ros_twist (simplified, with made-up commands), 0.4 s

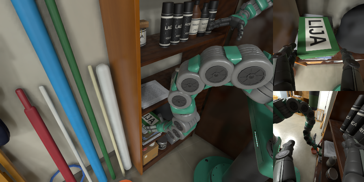R 386 -158 749, 41 86 -30, 91 -36 22, 126, tips 0 -75 146, 12 74 147, -12 74 147. L 621 98 204, 62 -45 -64, -55 -83 5, 121, tips 0 71 147, 12 -68 148, -12 -65 150. Camera 433 683 950, 38 -70 -61, -89 -46 -4

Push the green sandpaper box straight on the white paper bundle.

right_twist: {linear: {x: 0.000, y: 0.000, z: 0.000}, angular: {x: 0.00, y: 0.00, z: 0.00}}
right_gripper: {position: 0.126}
right_thumb: {thumb_x: 0.000, thumb_y: 0.000, thumb_z: 0.000}
right_index: {index_x: 0.000, index_y: 0.000, index_z: 0.000}
right_middle: {middle_x: 0.000, middle_y: 0.000, middle_z: 0.000}
left_twist: {linear: {x: -0.159, y: 0.094, z: 0.036}, angular: {x: 0.00, y: -0.01, z: -0.56}}
left_gripper: {position: 0.126}
left_thumb: {thumb_x: 0.000, thumb_y: 0.010, thumb_z: -0.005}
left_index: {index_x: 0.000, index_y: -0.015, index_z: -0.001}
left_middle: {middle_x: 0.000, middle_y: -0.020, middle_z: -0.007}
